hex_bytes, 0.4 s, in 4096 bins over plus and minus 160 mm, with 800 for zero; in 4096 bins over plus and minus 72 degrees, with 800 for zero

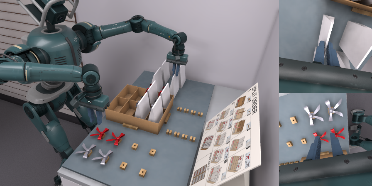R -168 590 688, 0 100 0, -92 0 39, 24. L 215 619 1135, 0 100 0, -92 0 39, 8. Base. Camera 778, 1 55 83, 100 -1 0

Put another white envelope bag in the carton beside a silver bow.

800800800800800800C7980A8063A9800800800F11800800800
